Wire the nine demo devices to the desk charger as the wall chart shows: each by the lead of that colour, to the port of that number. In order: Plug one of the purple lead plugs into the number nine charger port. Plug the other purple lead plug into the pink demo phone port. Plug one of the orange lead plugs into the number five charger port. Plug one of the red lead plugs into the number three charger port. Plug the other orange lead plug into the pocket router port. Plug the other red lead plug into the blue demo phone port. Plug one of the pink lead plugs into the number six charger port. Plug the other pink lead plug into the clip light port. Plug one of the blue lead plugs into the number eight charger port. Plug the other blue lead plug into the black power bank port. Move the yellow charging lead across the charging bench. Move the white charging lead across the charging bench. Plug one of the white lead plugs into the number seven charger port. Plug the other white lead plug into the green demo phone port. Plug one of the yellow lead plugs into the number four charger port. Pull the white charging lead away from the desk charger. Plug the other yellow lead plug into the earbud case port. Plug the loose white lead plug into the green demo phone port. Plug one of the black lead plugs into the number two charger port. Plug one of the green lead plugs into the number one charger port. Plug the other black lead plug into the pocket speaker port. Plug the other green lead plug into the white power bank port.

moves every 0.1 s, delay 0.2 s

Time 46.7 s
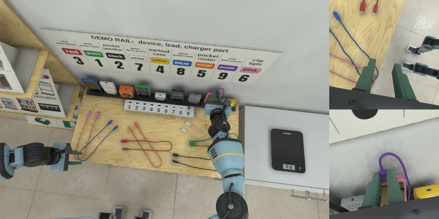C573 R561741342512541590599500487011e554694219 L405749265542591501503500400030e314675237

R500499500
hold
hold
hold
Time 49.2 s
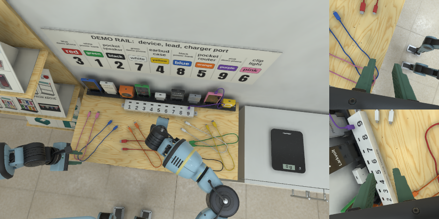C573 R493753306509589544467544417031e542701229 L405749266542591501503500400030e314675237

R451519507495523524500
R455525506495522523500
R467529506496519520500
R480531504497515516500e491522498
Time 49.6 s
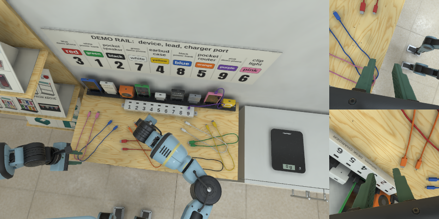C573 R473760308492592537432522430031e533708234 L405749265542591501503500400030e314675237

R491529503499508509500e495516497
R497522502500502503500
R500513500
hold
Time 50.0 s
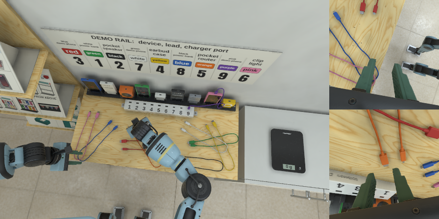C573 R463773311478591536415500447031e528718234 L405748266542591501503500400030e314674237

R501501500
hold
R500502500
R497508502
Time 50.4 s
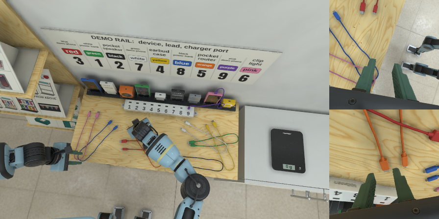C573 R463776311477591536415500447031e527720234 L405749265542591501503500400030e314674237

R495515503
R496516502500499499500
R499514501
R500511501
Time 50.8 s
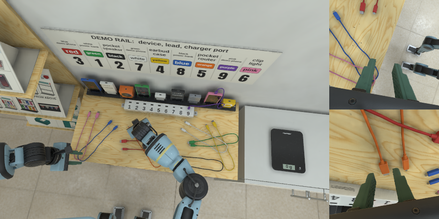C573 R462780311477591536415500447031e525721234 L405749265542591501503500400030e314675237

R499507501
R499503501
hold
hold
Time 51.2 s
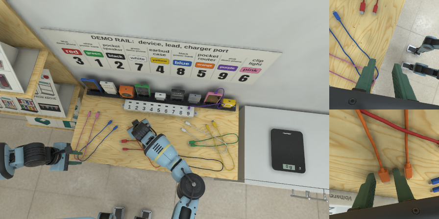C573 R461784312478591536416501446031e524723234 L405749265542591501503500400030e314674237

R500503500500500500469
hold
hold
hold
R501501502
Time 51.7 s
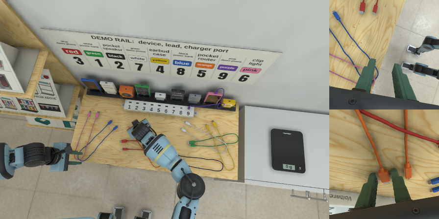C573 R461784312478591536416500446018e524724234 L405749265542591501503500400030e314675237

R501490502
R501478501501498498500
R502474501503490490500
R503480500504482481500
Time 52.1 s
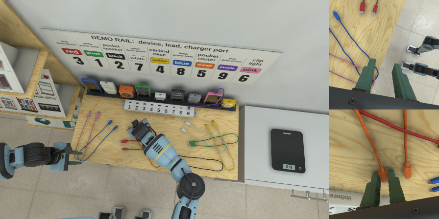C573 R461781312478591536416501446015e525721234 L405749266542591501503500400030e314675237

R502483501505478478500e490476511
R503483501505477477500
R504482501505478477500
R505482501505478478500
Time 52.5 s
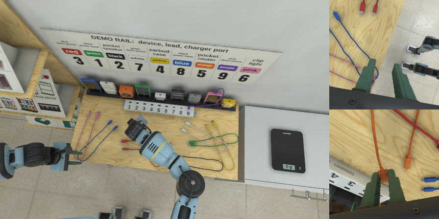C573 R462773312491592537433522429015e522714237 L405749265542591501503500400030e314675237

R507483502505478478500
R508484503505478477500
R510485504505478477500
R513486504505478478500e502481501
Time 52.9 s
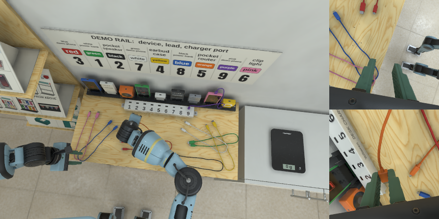C573 R465764313511588546478547414015e519704240 L405749265542591501503500400030e314675237

R516489505505478478500e505482499
R517493505505478478500e507486498
R517496505505478478500
R517499506505478478500
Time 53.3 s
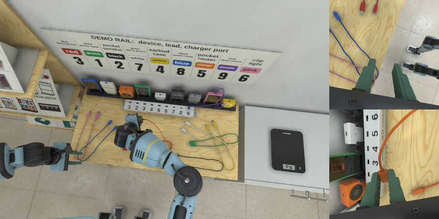C573 R470759314522580556519553417015e520698240 L405749265542591501503500400030e314675237

R516500507505478478500
R515502507505478478500
R514503507506478479500
R513505508506478479500e507494497
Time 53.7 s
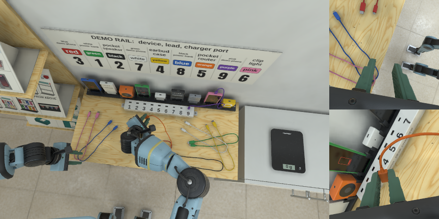C573 R478758317526567570562544435015e524694239 L405749265542591501503500400030e314675237

R512507508505478478500e507497497
R510507509505478478500e511507495
R508509508504481481500e513513494
R507509507504485485500e513515494
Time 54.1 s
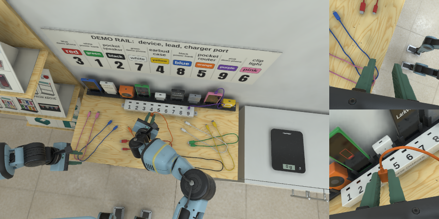C573 R484760321519551584593517469015e529693237 L405749265542591501503500400030e314675237

R509512507502491492500e509515496
R509512508501497498500
R506507506
R501503502500500500500
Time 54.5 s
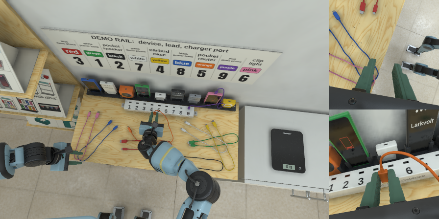C573 R487764324512545589599500487015e532698235 L405749265542591501503500400030e314675237

R500500500
hold
R501500501
R502500507
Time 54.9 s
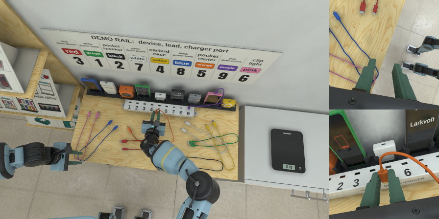C573 R489766325511544589599500487015e532700235 L405749265542591501503500400030e314675237

R503501515
R505502520501500499500
R506503522
R505503519
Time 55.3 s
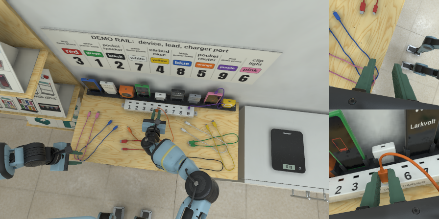C573 R489766329511544589599500487015e531700236 L405749265542591501503500400030e314675237

R503504513
R501505507
R501504504
R501502502
